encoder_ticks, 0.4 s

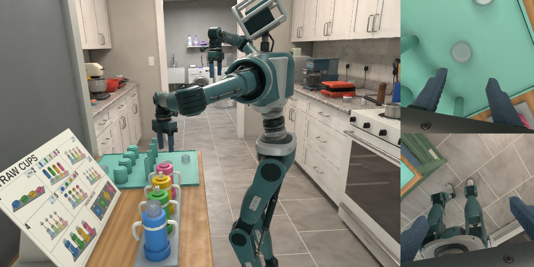R joints 127 46 -91 121 -55 98 -103, 316 -156 371, 0 0 -100, 0 -100 0, 110. L joints 76 73 -88 119 -99 83 -63, 374 321 113, -1 1 -100, -95 32 1, 54. Torso joints 472. Base. Camera -205 1281 522, 38 -87 -30, -92 -39 -3
3493,2576,1009,3422,1425,3168,873,110,2917,2884,1051,3402,926,2992,1333,54,472,0,0,2048

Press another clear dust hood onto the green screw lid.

3492,2577,1009,3422,1425,3167,873,110,2863,2830,1026,3367,868,2932,1360,54,472,0,0,2048
